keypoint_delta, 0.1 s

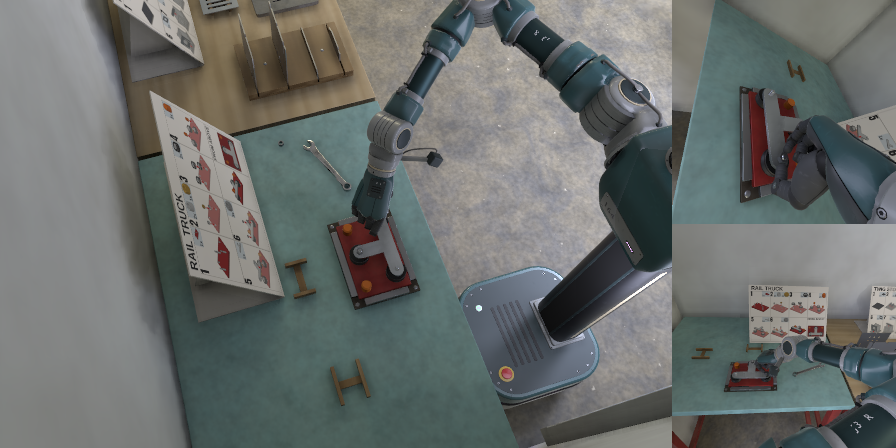R 89 1194 563, -1 100 1, -29 1 -96, 8, tips 17 30 107, 18 63 108, 6 43 74, -10 40 66, -21 39 60. Base. Camera 1245, 0 91 42, 100 0 0

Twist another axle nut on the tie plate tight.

R501501498492499496509499503t500500500i500500500m500500500r500500500l500500500
